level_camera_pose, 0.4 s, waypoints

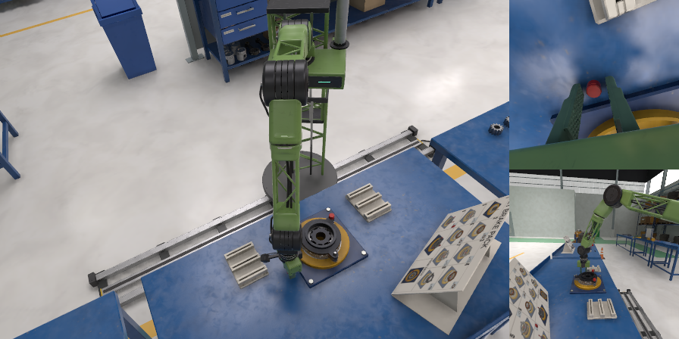R 0 1209 589, 0 100 0, -37 0 93, 34. Base. Camera 1212, -8 74 67, 99 10 0
R500802397500600500463500593034 B500500500

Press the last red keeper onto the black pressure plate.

R500802397500600500463500593000
